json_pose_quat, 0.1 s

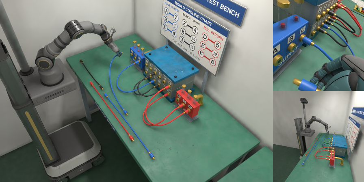R 555 10 121, 36 17 -92, -1 -98 -19, 11, tips 13 28 104, 20 52 105, 6 50 105. Base. Camera -96 -1246 1190, 37 58 -72, 84 -54 0
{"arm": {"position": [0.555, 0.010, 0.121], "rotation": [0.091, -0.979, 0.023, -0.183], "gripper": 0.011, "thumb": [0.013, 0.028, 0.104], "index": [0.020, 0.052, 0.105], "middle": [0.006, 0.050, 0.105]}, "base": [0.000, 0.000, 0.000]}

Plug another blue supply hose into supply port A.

{"arm": {"position": [0.584, -0.007, 0.108], "rotation": [0.089, -0.976, 0.059, -0.189], "gripper": 0.000, "thumb": [0.015, 0.045, 0.098], "index": [0.019, 0.044, 0.102], "middle": [0.005, 0.043, 0.102]}}
